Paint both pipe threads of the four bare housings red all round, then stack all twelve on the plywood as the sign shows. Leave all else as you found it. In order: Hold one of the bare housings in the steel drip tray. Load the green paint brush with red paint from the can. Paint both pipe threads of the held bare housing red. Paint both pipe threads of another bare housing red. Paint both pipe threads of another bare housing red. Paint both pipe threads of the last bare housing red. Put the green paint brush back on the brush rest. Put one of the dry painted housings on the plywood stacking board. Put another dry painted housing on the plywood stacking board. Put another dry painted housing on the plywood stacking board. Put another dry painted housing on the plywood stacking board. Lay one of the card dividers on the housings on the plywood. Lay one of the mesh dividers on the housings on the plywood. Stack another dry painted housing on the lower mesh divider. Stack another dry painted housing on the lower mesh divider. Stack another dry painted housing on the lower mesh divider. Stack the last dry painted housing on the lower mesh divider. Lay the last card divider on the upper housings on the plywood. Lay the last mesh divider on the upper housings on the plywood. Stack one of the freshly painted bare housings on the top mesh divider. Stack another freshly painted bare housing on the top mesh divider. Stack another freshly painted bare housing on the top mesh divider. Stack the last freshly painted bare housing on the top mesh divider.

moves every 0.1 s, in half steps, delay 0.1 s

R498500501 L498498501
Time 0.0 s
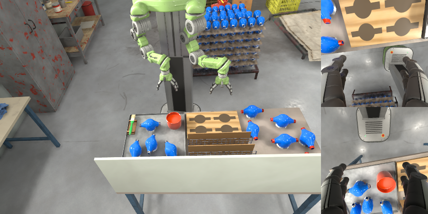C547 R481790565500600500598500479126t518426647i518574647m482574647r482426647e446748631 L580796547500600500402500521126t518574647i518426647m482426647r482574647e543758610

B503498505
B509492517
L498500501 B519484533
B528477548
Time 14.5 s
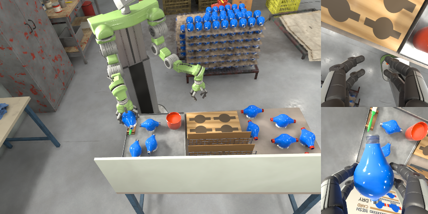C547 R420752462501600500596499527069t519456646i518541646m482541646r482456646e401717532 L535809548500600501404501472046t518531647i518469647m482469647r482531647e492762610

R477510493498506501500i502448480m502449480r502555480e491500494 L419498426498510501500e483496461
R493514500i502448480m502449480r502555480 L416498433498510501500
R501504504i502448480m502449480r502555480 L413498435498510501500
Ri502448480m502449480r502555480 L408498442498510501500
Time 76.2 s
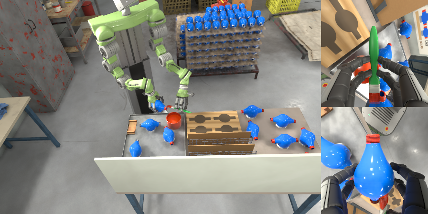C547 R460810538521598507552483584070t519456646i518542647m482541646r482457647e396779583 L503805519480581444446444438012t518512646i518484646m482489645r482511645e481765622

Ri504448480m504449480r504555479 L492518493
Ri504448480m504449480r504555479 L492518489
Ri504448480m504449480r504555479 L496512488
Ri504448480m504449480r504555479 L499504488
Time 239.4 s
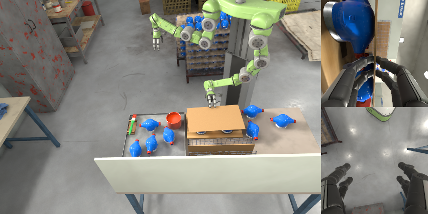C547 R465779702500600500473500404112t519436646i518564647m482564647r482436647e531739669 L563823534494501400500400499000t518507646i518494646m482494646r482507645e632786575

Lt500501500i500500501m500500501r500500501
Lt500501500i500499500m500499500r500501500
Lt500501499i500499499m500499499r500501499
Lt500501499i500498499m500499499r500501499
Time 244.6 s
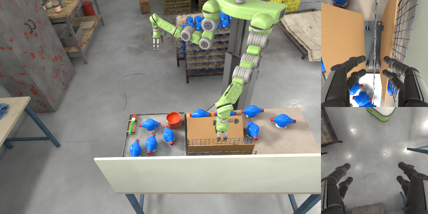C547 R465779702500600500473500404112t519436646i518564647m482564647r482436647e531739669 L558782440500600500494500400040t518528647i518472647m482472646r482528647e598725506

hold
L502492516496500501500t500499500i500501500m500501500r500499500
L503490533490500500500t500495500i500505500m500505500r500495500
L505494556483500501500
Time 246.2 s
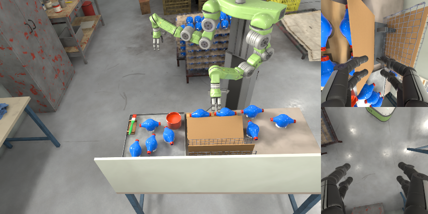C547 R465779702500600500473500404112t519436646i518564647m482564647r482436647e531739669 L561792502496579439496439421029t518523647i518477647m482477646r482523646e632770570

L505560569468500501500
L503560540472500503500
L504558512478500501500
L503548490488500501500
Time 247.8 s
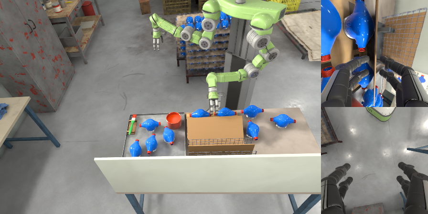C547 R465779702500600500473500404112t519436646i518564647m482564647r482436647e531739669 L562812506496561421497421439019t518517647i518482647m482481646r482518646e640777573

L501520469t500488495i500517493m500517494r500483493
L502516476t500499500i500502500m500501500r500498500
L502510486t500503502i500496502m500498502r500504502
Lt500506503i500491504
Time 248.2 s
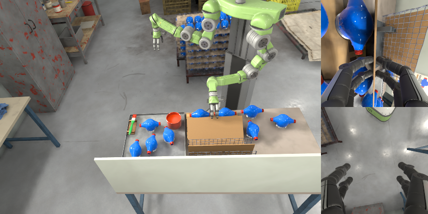C547 R465779702500600500473500404112t519436646i518564647m482564647r482436647e531739669 L561815501496561421497421439006t518512645i518490644m482489644r482510644e638778573

Lt500503501i500495502
Li500499500m500499500
Lt500496500i500504500m500503500r500497500
Lt500495500i500506500m500505500r500495500
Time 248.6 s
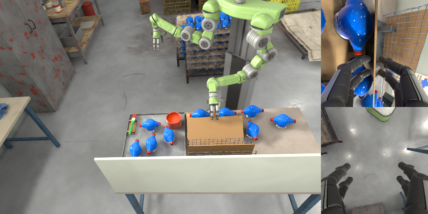C547 R465779702500600500473500404112t519436646i518564647m482564647r482436647e531739669 L561816501496561421497421439016t518516647i518484647m482484647r482516647e638778573

Lt500495500i500506500m500505500r500494500
Lt500494500i500506500m500505500r500494500
Lt500495500i500507500m500506500r500494500
Lt500495500i500506500m500505500r500494500
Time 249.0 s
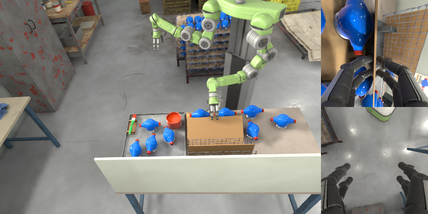C547 R465779702500600500473500404112t519436646i518564647m482564647r482436647e531739669 L561816501496561421497421439003t518510647i518490647m482489647r482510647e638778573

Lt500500499i500502499m500506499r500494499
Lt500492496i500512494m500510495r500489495
Lt500479488i500530481m500528483r500472482
Lt500469479i500543466m500541468r500458467
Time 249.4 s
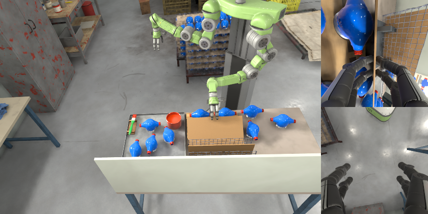C547 R465779702500600500473500404112t519436646i518564647m482564647r482436647e531739669 L561816501496561421497421439000t518508646i518492647m482492647r482508647e638778573

Lt500467477i500545462m500543464r500456463
L503496500t500468478i500545463m500543465r500457464
L502486506498502501500r500457465
L504476512496502501500
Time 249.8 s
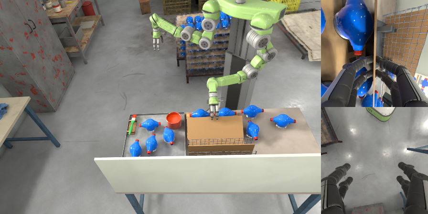C547 R465779702500600500473500404112t519436646i518564647m482564647r482436647e531739669 L561815501495561421497421439000t518506646i518493646m482493646r482506646e638777573

L505474524490500500500
L507478535483498501500
L506488548474500502500
L507496555468500501500
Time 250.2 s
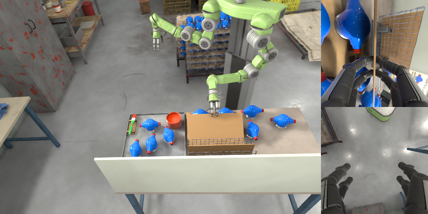C547 R465779702500600500473500404112t519436646i518564647m482564647r482436647e531739669 L562810507495553416497415447000t518506646i518493646m482493646r482506646e642778573

L506502558466500501500
L506506561464500502500
L506510561462500503500
L507514562462500503500
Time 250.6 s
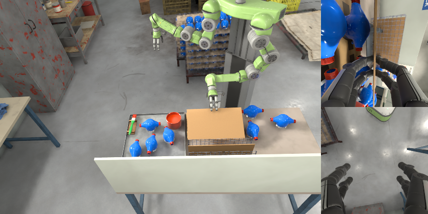C547 R465779702500600500473500404112t519436646i518564647m482564647r482436647e531739669 L563811521494527404498404473000t518506646i518493646m482493646r482506646e642780572

L506522561466500501500
L505526556470498500500
L504522542476498501500
L503516528484500502500
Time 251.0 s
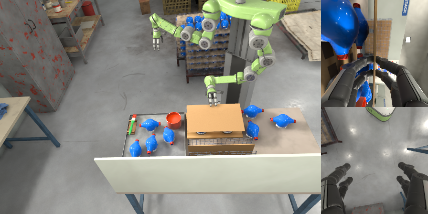C547 R465779702500600500473500404112t519436646i518564647m482564647r482436647e531739669 L563814532494505400499400495000t518506646i518493646m482493646r482506646e636784574

L504510515493500500500
hold
hold
hold
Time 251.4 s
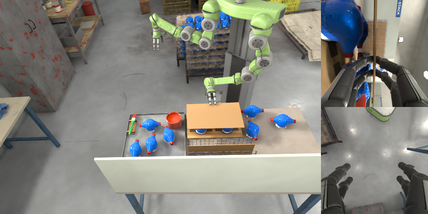C547 R465779702500600500473500404112t519436646i518564647m482564647r482436647e531739669 L564816534494502400500400498000t518506646i518493646m482493646r482506646e635784574

hold
L502500499
hold
L503500498
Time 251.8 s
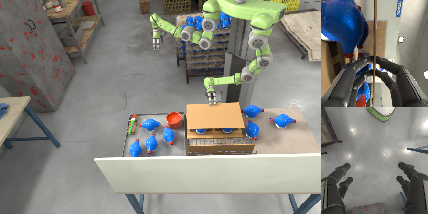C547 R465779702500600500473500404112t519436646i518564647m482564647r482436647e531739669 L563816534494502400500400498000t518506646i518493646m482493646r482506646e635785574

hold
L502498499
hold
L503500500
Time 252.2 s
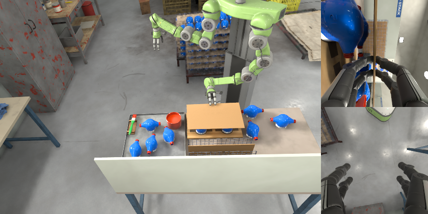C547 R465779702500600500473500404112t519436646i518564647m482564647r482436647e531739669 L563816534494502400500400498000t518506646i518493646m482493646r482506646e635784574

L503510500
L503520500
L503524500498498501500
L503526500
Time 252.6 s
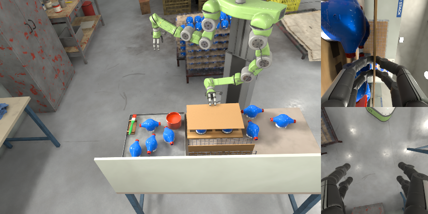C547 R465779702500600500473500404112t519436646i518564647m482564647r482436647e531739669 L564819534494501400500400499000t518506646i518493646m482493646r482506646e633785575

L501522502
L503518500
L502510499
hold
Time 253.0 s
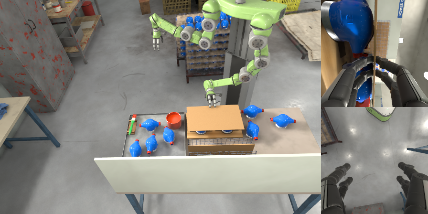C547 R465779702500600500473500404112t519436646i518564647m482564647r482436647e531739669 L563823534495501400500400499000t518506646i518493646m482493646r482506646e631786575

hold
L503500500
Lt500476485i500536475m500535476r500465475
Lt500491496i500514494m500513494r500487494
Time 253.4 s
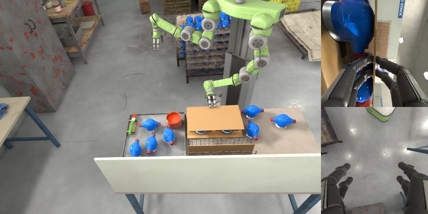C547 R465779702500600500473500404112t519436646i518564647m482564647r482436647e531739669 L563823534495501400500400499000t518506646i518493646m482493646r482506646e631786575

Lt500501500i500500501m500500501r500500501
Lt500501500i500499500m500499500r500501500
Lt500501499i500499499m500499499r500501499
Lt500501499i500498499m500498499r500501499
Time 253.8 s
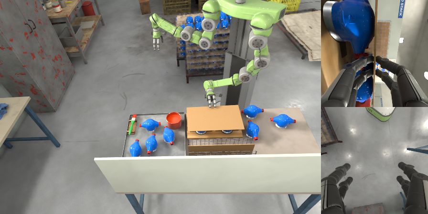C547 R465779702500600500473500404112t519436646i518564647m482564647r482436647e531739669 L563823534495501400500400499002t518509646i518491647m482491647r482509647e631786575

Lt500505499i500494499m500495499r500505499
Lt500509500i500491500m500492500r500509500
Lt500507501i500493500r500507500
Lt500503501m500496501
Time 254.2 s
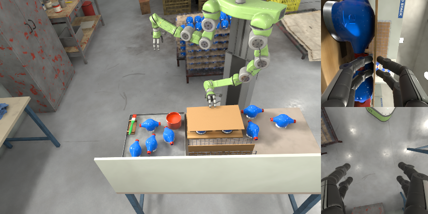C547 R465779702500600500473500404112t519436646i518564647m482564647r482436647e531739669 L563823534495501400500400499015t518516646i518485646m482486646r482515646e631786575

Li500499500
hold
hold
L503500518t500506500i500494500m500494500r500506500
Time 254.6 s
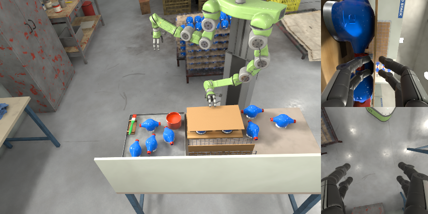C547 R465779702500600500473500404112t519436646i518564647m482564647r482436647e531739669 L563823534495501400500400499018t518517646i518483646m482483647r482517646e631786575

L505498536t500511500i500489500m500489500r500511500
L505498556
L504496565
L504492555
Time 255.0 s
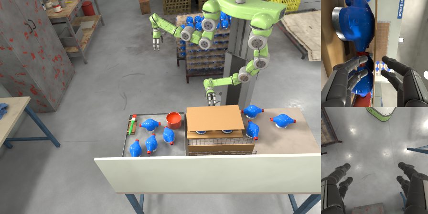C547 R465779702500600500473500404112t519436646i518564647m482564647r482436647e531739669 L564823545494501400500400499038t518527646i518473646m482473647r482527646e629786578

L504484535
L504474512506500501500
L502462493510500500500
L503452470519498498500
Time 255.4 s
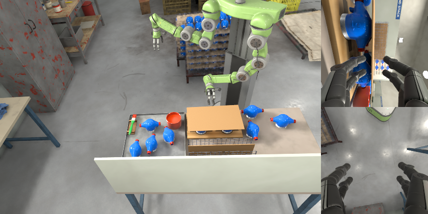C547 R465779702500600500473500404112t519436646i518564647m482564647r482436647e531739669 L564819549494504400500400496040t518528646i518472646m482472647r482528646e631785577

L501446452526498498500
L499442433532500499500
L497442420534500499500
L496446412537500499500
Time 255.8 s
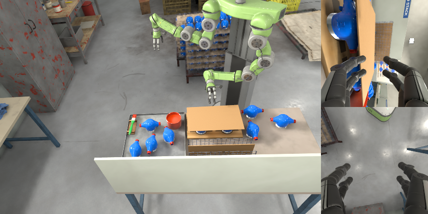C547 R465779702500600500473500404112t519436646i518564647m482564647r482436647e531739669 L564809538495524403499403476040t518528646i518472646m482472647r482528646e640781573

L497450407537500499500
L496452402537502499500
L497454400537502499500
L497458397537500499500
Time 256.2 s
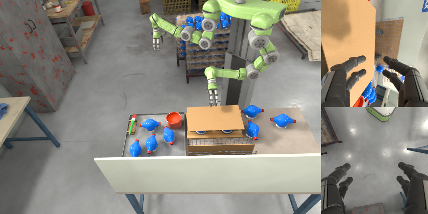C547 R465779702500600500473500404112t519436646i518564647m482564647r482436647e531739669 L562799518495550413497413450040t518528646i518472646m482472647r482528646e641777573

L496462395538500497500
L495464394538500497500
L495466391537500499500
L497468390537500499500
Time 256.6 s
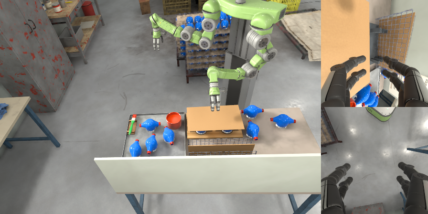C547 R465779702500600500473500404112t519436646i518564647m482564647r482436647e531739669 L561791494497574432496432426040t518528646i518472646m482472647r482528646e628772568

L498468391539500498500
L496470392539500498500
L496472392539500498500
L497474394539500498500
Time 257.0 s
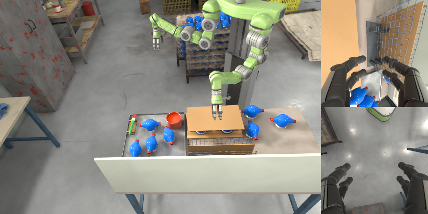C547 R465779702500600500473500404112t519436646i518564647m482564647r482436647e531739669 L560786472498590455495455411040t518528646i518472646m482472647r482528646e613760549

L499476396537500499500
L498480401536500501500
L498482408534500499500
L500486420532500499500
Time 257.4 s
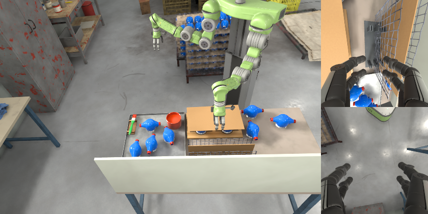C547 R465779702500600500473500404112t519436646i518564647m482564647r482436647e531739669 L559782452500598481494481402040t518528646i518472646m482472647r482528646e603741524

L500492430528500501500
Re499498498 L499498446523500500500e478434419
L499502463516500501500
L501504482507500500500
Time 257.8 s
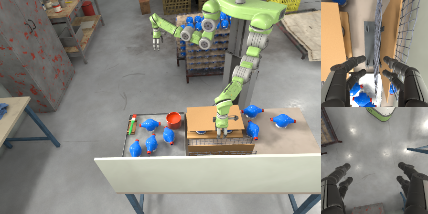C547 R465779702500600500473500404112t519436646i518564647m482564647r482436647e531739669 L558782441500600499494499400040t518528646i518472646m482472647r482528646e599726507

L502500493
hold
hold
hold
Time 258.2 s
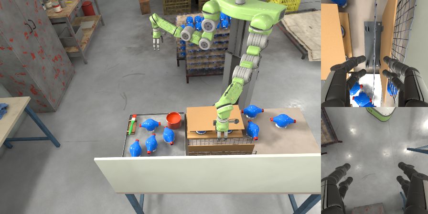C547 R465779702500600500473500404112t519436646i518564647m482564647r482436647e531739669 L558782440500600499494499400040t518528646i518472646m482472647r482528646e598725506

hold
hold
hold
L502500503
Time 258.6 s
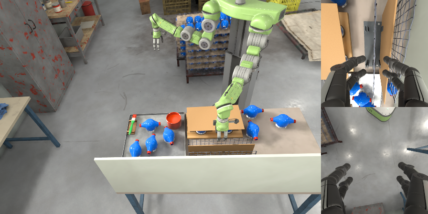C547 R465779702500600500473500404112t519436646i518564647m482564647r482436647e531739669 L558782440501600499494499400040t518528646i518472646m482472647r482528646e598725506

hold
hold
L504498502
hold
